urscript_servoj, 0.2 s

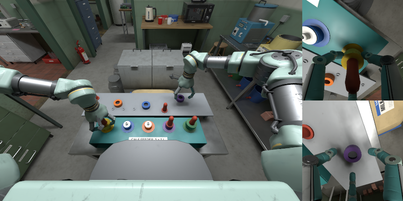R joints 98 31 -114 82 -105 85 -101, 569 -204 125, 0 0 -100, 57 -82 0, 87, tips 0 -52 146, 45 26 147, -45 26 147. L joints 110 52 -127 135 -119 79 -150, 351 246 130, 0 0 -100, -89 47 0, 49, tips 0 32 146, 28 -17 145, -28 -16 146. Torso joints 370. Base. Head 0 50. Camera 103 1 620, 64 0 -77, 0 -100 0
servoj([1.7099, 0.5449, -1.9868, 1.4382, -1.8308, 1.4806, -1.7606]) # right
rq_move(98) # right
set_thumb([0.000, -0.052, 0.146]) # right
set_index([0.045, 0.026, 0.147]) # right
set_middle([-0.045, 0.026, 0.147]) # right
servoj([1.9262, 0.9118, -2.2199, 2.3619, -2.0712, 1.3766, -2.6128]) # left
rq_move(168) # left
set_thumb([0.000, 0.032, 0.146]) # left
set_index([0.028, -0.017, 0.145]) # left
set_middle([-0.028, -0.016, 0.146]) # left
set_torso([0.370])
set_base([0.000, 0.000, 0.0000])
set_head([0.0015, 0.8730])

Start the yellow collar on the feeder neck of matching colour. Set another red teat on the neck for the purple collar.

servoj([1.6704, 0.5377, -1.9883, 1.4227, -1.8433, 1.4481, -1.7478]) # right
rq_move(140) # right
set_thumb([0.000, -0.039, 0.146]) # right
set_index([0.034, 0.019, 0.147]) # right
set_middle([-0.034, 0.019, 0.147]) # right
servoj([1.9258, 0.9082, -2.2246, 2.3599, -2.0706, 1.3701, -2.6404]) # left
rq_move(191) # left
set_middle([-0.028, -0.017, 0.146]) # left
set_base([0.000, 0.000, 0.0003])
